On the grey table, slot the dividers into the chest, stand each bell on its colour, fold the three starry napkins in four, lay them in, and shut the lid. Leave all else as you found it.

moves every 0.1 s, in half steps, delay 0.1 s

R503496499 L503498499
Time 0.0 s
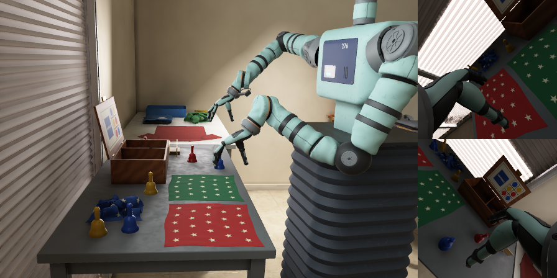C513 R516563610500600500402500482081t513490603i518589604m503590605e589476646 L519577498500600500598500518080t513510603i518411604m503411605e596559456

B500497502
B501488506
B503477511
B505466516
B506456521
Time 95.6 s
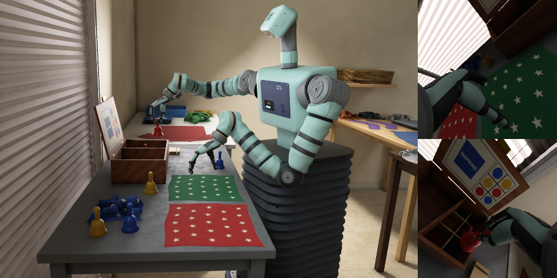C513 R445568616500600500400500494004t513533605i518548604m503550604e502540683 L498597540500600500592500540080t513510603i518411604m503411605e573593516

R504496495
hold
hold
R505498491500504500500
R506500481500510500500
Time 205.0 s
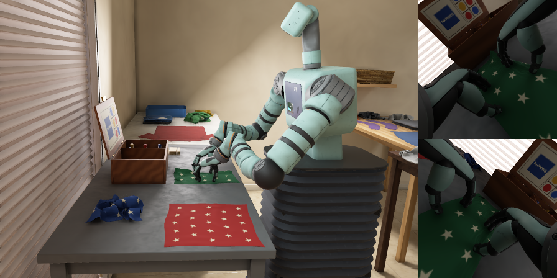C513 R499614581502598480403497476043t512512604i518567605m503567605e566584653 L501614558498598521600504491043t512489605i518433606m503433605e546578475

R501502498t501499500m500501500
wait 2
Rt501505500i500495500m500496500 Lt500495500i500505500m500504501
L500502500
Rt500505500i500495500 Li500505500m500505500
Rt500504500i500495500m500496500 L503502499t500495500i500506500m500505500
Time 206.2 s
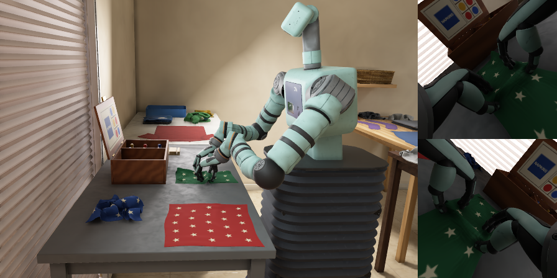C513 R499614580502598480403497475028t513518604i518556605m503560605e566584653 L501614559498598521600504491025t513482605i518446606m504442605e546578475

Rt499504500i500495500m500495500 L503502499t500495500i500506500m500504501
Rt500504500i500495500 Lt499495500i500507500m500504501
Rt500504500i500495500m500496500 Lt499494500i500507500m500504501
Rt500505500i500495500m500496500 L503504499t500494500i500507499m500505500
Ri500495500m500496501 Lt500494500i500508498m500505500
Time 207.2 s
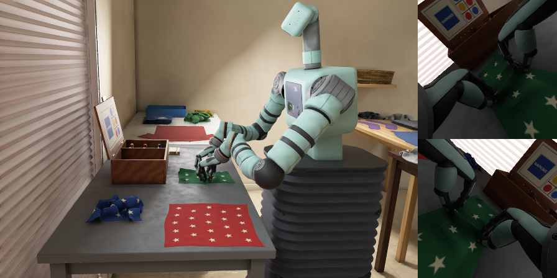C513 R499614580501598480403496475005t513528605i519541605m504550605e566584653 L501614559498598521600504491004t513472605i518458605m503454605e546578475

Rt500507499 Lt501486496i499508497m500503499
Rt500507498i499498499m499498500 Lt501480493i499513495m500504498
Rt501514495i498493497m500496498 Lt502479492i499514494m500505498
Rt502521492i498488495m500493498 L501504498
Rt501520492m500494498 Lt502479492i500515494
Ri499487494
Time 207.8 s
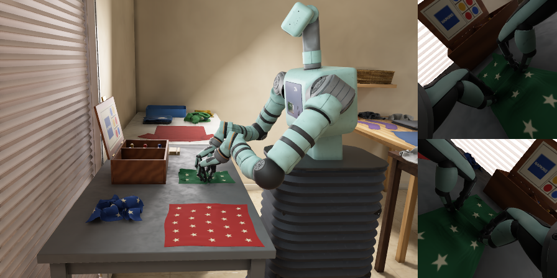C513 R499614580502598480403497475001t512530605i516542605m504547604e566584653 L501614559498598521600504491001t513470605i516457605m503455604e546578475

Rt502520492i500487494m500496498
Lm501505498
R502504501i497487494
Rt501521491m500495498 L503504499
R502502501t501521492m500495499 Lm500504498
hold
Ri497486494
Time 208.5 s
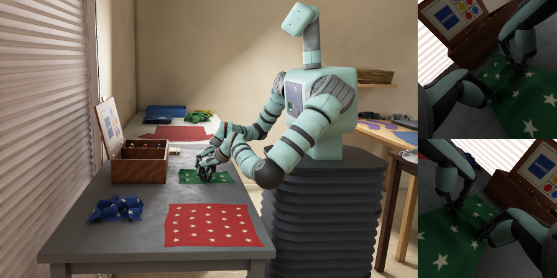C513 R499614580502598480403497475000t513531605i519542605m504546604e566584653 L501614559498598521600504491001t514470605i517458606m504455604e546578475

hold
Rt502521491i497485493m500495498
hold
Rt502522491
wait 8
R499496502 L500498500
R499486502 L500488500
R497474503 L499476497
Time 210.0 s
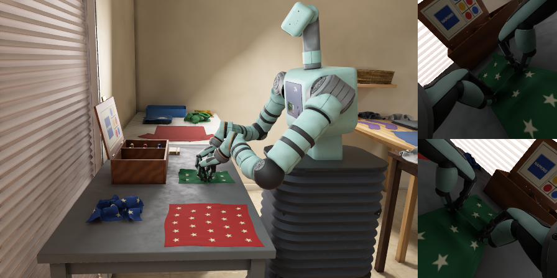C513 R499614580502598480403497476000t512531605i518542605m503546605e566584653 L501614559498598521600503491000t514470605i517458606m504457603e545578475

R499464504 L499464497500502500500i499515493
R499460502 L499458497
R497460501 L499460496
R499466502 L499468497
R499474502 L501476498i497515493
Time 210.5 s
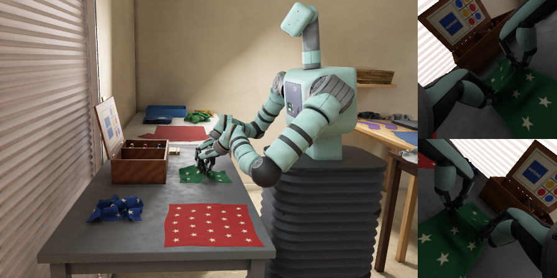C513 R498605581502598480403497476000t512531605i518542605m503546605e562582654 L500605558499598521599503490000t515469605i519457606m504456604e543576476

R499484502 L501484498
hold
hold
hold
R496482499 L497482495e489488496
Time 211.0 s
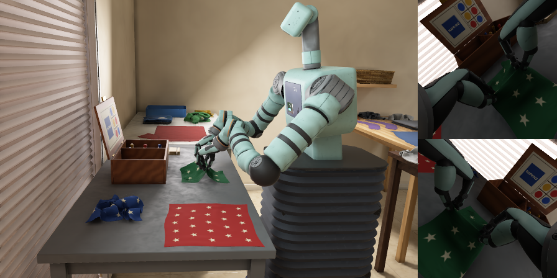C513 R498602581502598480403497476000t512531605i518542605m503546605e561582654 L500602559499598521599503490000t515469605i519457606m504456604e543576476

R492466500 L493466496
R490458499500500500500 L490458497
R488454498 L489454496
R484452499 L485454495
R478456497 L478456495
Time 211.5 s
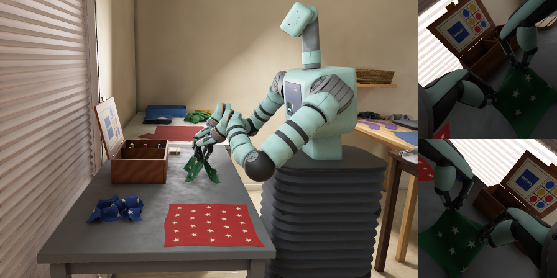C513 R494592581502598479403497475000t512531605i518542605m503546605e553578653 L497592558499598521599503490000t515469605i519457606m504456604e538571477

R471462497 L470460495499500502500
R465466498 L464468495
R459474496 L458474493
R455480497 L456478493
R455480497 L456480495
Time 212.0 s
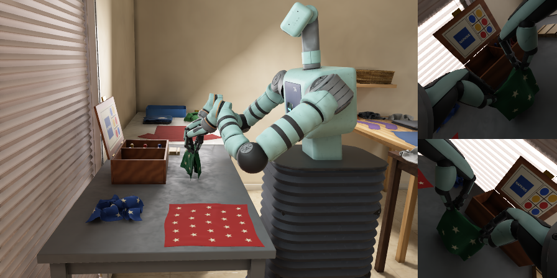C513 R485585580502598479403497475000t512531605i518542605m503546605e545574651 L487585557498598520599504490000t515469605i519457606m504456604e534567478

R457480497 L458482495
R461484496 L460484494
R466486496 L466486494
R475488499 L476488495
R485490500 L484490497
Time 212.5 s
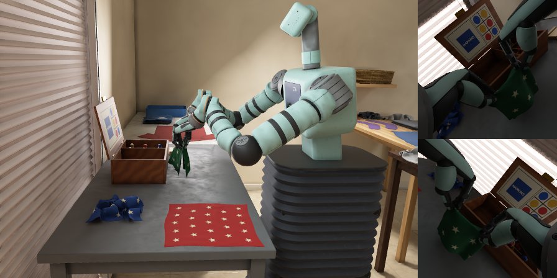C513 R474581579502598479403497475000t512531605i518542605m503546605e538570648 L476581556498598520599504490000t515469605i519457606m504456604e530561479

L492494498
R498496499
hold
hold
hold
